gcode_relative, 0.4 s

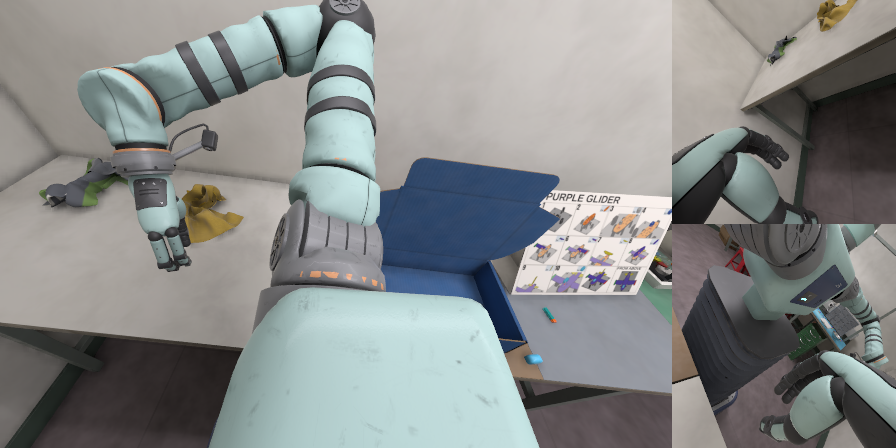R 265 -288 1072, -1 2 -100, -36 93 2, 26, tips 13 20 105, 18 59 105, 3 59 106. L 430 168 932, 0 1 -100, -70 71 1, 58, tips 12 -4 104, 18 -75 106, 3 -75 106. Base. Head -86 46. Camera 54 -81 1387, -3 -69 -72, -99 -7 11

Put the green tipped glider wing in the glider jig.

T1 G91 G1 X-18.7 Y-37.2 Z-23.4 A0.0 B0.0 C0.0 S47.5
T1 M100 (thumb) 0.0 -14.2 0.0
T1 M100 (index) 0.1 13.8 0.0
T1 M100 (middle) 0.0 13.8 0.2
T2 G91 G1 X0.0 Y0.0 Z0.0 A0.0 B0.0 C0.0 S58.3
